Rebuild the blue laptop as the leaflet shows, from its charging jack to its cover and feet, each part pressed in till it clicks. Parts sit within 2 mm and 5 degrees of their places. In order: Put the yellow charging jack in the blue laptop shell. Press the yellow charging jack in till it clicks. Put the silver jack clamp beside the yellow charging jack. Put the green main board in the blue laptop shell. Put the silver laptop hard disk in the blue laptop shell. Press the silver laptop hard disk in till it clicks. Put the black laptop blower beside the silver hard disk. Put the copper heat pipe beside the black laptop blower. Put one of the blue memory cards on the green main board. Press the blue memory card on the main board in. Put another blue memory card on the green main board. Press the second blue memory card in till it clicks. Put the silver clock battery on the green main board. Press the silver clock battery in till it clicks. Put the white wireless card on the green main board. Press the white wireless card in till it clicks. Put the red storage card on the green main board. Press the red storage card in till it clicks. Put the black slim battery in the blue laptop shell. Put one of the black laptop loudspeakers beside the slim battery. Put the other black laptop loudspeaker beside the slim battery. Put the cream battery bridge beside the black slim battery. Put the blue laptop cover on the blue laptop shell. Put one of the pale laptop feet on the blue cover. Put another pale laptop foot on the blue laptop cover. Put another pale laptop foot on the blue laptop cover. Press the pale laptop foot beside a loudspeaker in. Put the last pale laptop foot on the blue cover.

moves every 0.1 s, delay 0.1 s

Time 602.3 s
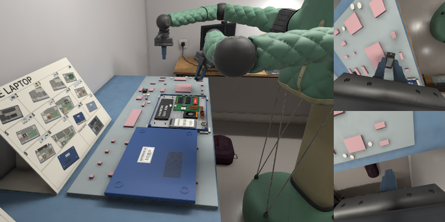C526 R498591619500600500401500514000e602526692 L542601548474596515564528428021e553540414

L462499467490525496500
L462497468491525496500
L461499467492525495500
L461499467493526495500
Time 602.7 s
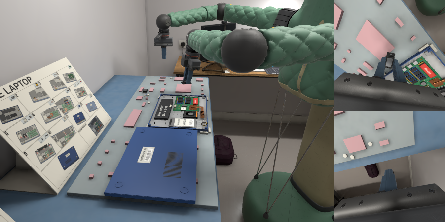C526 R498591620500600500401500514000e602526692 L525601533486599508533513407021e555534405

L463499469494525494500
L468500472495521495500
L475504478496517496500
L484510485497512498500
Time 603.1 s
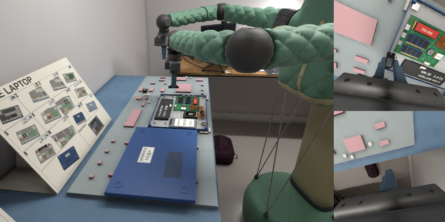C526 R498591619500600500401500514000e602526692 L508602520497600503499502400021e557533401

L492514492498507499500
L497513496
L500509498
L501505499
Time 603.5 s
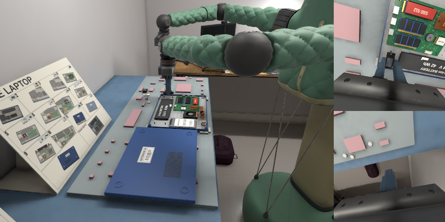C526 R498591620500600500401500514000e602526692 L503607515500600500486500401021e557536401

hold
hold
L502499499
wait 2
L500502500501500501500
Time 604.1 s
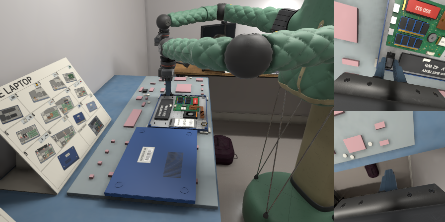C526 R498591619500600500401500514000e602526692 L503609515500600500487500401021e557537401

L500506500501500502500
L501506500
L501504500
L501503499
